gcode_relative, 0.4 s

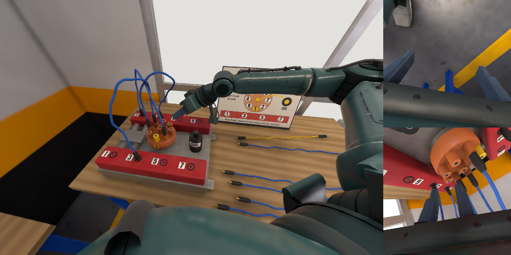R 505 -119 1012, 43 58 -69, -58 76 28, 28. L 54 376 425, -1 -2 -100, 1 100 -2, 110. Base. Head -20 43. Camera 107 -29 1319, 69 -25 -68, -34 -94 0

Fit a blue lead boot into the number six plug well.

T1 G91 G1 X-34.7 Y-59.2 Z-12.9 A8.3 B18.4 C-18.2 S29.7
